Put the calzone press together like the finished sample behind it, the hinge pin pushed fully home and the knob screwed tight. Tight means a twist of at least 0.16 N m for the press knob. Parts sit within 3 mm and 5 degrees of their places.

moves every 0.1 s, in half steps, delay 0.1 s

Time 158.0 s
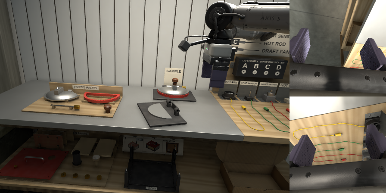C520 R606551512500600500506500600094e678500550 L553538393500600500506500600094e618489343

hold
R499500494
R498502471497496499500
R499504432490490499500
R496502387486484499500
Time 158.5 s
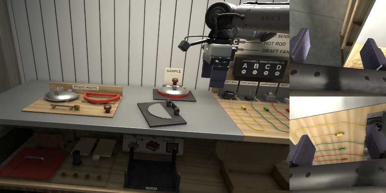C520 R606551505501600497503503600094e676502547 L553538393500600500506500600094e618489343

R497496351484478500500
R500484324482472501500
R506472311479468500500e442536409
R511462311479466503500e441528407
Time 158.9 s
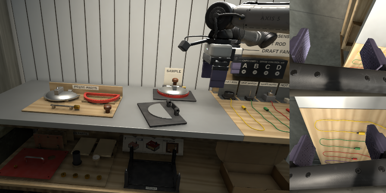C520 R605548471502599485484516597094e666511531 L553538393500600500506500600094e618489343

R514456329482468505500e447522410
R518456357487472505500e457516419
R518462393489480504500e468508438
R512474436492486502500e480504461
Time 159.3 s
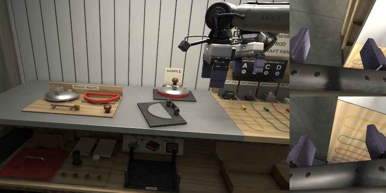C520 R608540443503597476466524591094e658514517 L553538393500600500506500600094e618489343

R508488473
hold
R500500500
hold
L502500499500500500460
L521502488500488500460
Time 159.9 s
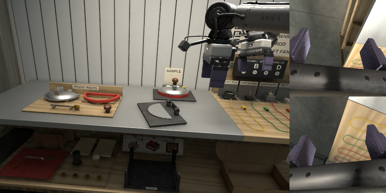C520 R609538437503596474462526589094e655514512 L553538393500600500506500600094e618489343

L545506475500474500460
L574510456500458500500
L593512445500446500460
L605512439500440500460
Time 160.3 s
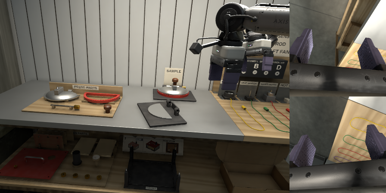C520 R609538437503596474462526589094e656514512 L561539388500600500489500599080e624492336

L608512439500438500460
L607512438499438498466
L608514439501438497500e595508428
L608514439502438499500
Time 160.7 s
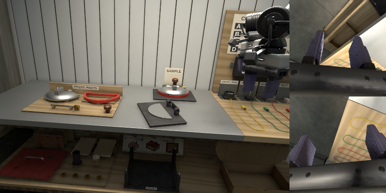C520 R609538437503596474462526589094e655514512 L583542375499600500448500585044e643498319

L607514438500438500500
L607514438499438498500
L605512439499438498500
L606512440500438500500
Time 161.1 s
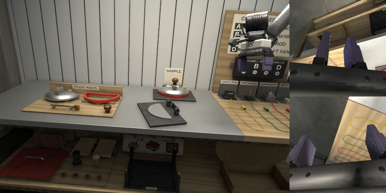C520 R609538437503596474462526589094e656514512 L608545361500600500413500550028e669496302

L603512442500440500500
L587510451500450500500e577448453
L564506462500464500500
L534504479500480500500
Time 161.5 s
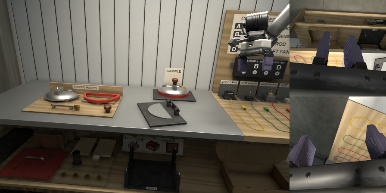C520 R609538437503596474462526589094e656514512 L628547350500600500401500513028e686486292

L514502492
hold
hold
hold
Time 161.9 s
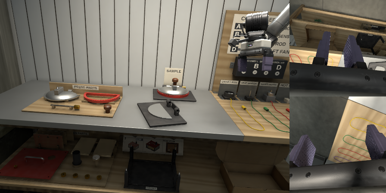C520 R609538437503596474462526589094e656514512 L631547348500600500400500507028e687484291

B501500497
B505500492
B509500485
B514500477
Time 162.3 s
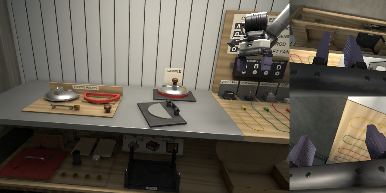C520 R608538439503596474464526590094e656514513 L627547349500600500400500509028e683485292

B518500469
B522501463
B527502457
R499500498 B531503450
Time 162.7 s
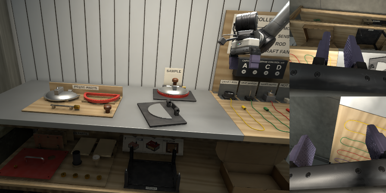C520 R601538449500596473473526593094e656514518 L611547358500600500402500519028e660485295

B536505444
B541507438
B545509433
B549512429
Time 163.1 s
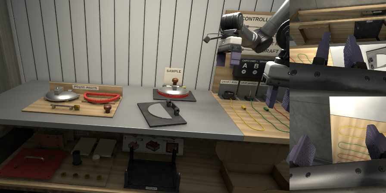C520 R589538466495596474490526596094e655514524 L583547374500600500407500536028e620485303

B552516425
B555521421
B558525418
L500500500 B559529416
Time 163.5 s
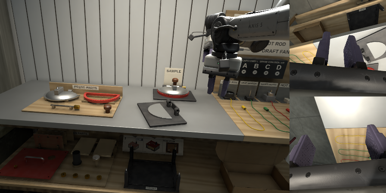C520 R575538485490596475512526596094e653514527 L549547397500600500417500556028e570485320

B559534413
B557539412
B556543411
B554546412
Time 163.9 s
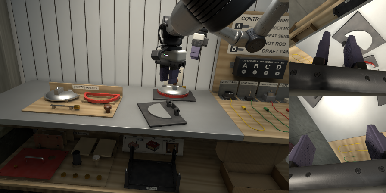C520 R564538502484596478532526591094e650514526 L519547422500600500432500573028e529485339

B550550412
B545552414
B541552415
B537552417
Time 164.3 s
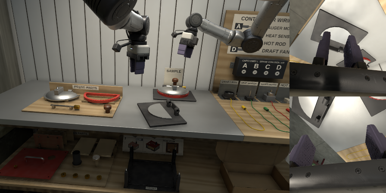C520 R554538519479596483557526578094e642514518 L488547455500600500455500589028e469485377

B531552421
B526551424
B521548428
B517545433
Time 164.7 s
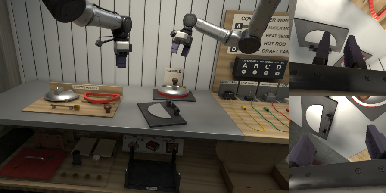C520 R549538527476596489573526564094e635514506 L472547479500600500476500597028e435485407

B514541438
B511537443
B507533449
B505528456
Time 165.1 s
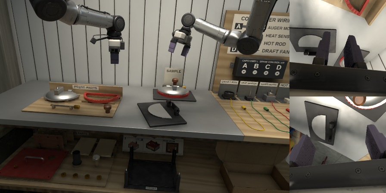C520 R549538530474596492581526552094e631514498 L464547494500600500490500600028e420485426

B504524462
B502519469
B501515476
B501510484
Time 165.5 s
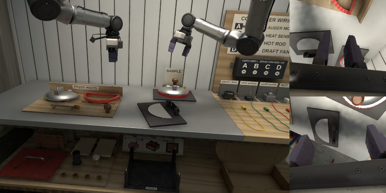C520 R549538530474596495587526543094e627514488 L461547504500600500502500600028e408485445

B500506491
hold
hold
hold
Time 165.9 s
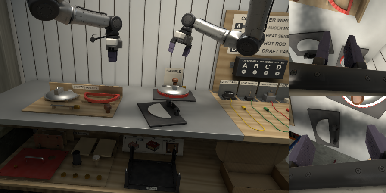C520 R549538530474596496587526542094e626514487 L461547505500600500503500600028e406485447

hold
hold
hold
E506501
E525505
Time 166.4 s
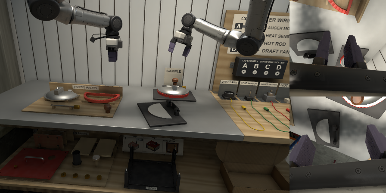C520 R549538530474596496587526542094e626514487 L461547505500600500503500600028e406485447

E556512
E591519
E621526
E640530
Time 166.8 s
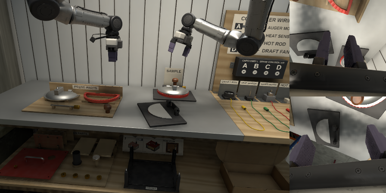C520 R549538530474596496587526542094e626514487 L461547505500600500503500600028e406485447

E648532
E642530
E624526
E594520
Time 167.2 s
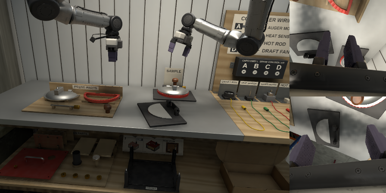C520 R549538530474596496587526542094e626514487 L461547505500600500503500600028e406485447

E557512
hold
hold
hold
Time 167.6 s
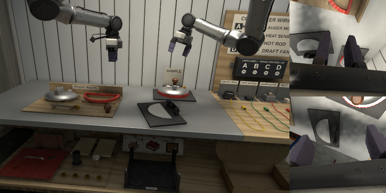C520 R549538530474596496587526542094e626514487 L461547505500600500503500600028e406485447

hold
hold
hold
L515528511500504500500
L527562520500506500500
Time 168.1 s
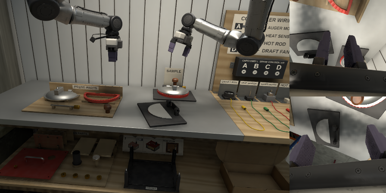C520 R549538530474596496587526542094e626514487 L461547506500600500503500600028e406485447

L527596517
L514610508500502500500
L504602501500502500500
L502580501
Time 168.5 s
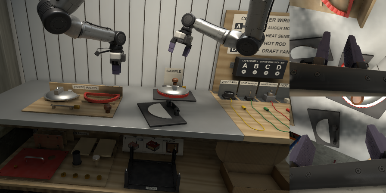C520 R549538530474596496587526542094e626514487 L465567508500600500506500600028e415496447

L499544502
hold
hold
hold
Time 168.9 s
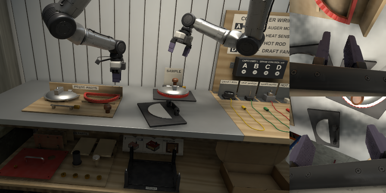C520 R549538530474596496587526542094e626514487 L465575509500600500507500600028e420501447

hold
L476518509
L447538521500502500500e492492514
L426554530e492492521
L422558532500502500500
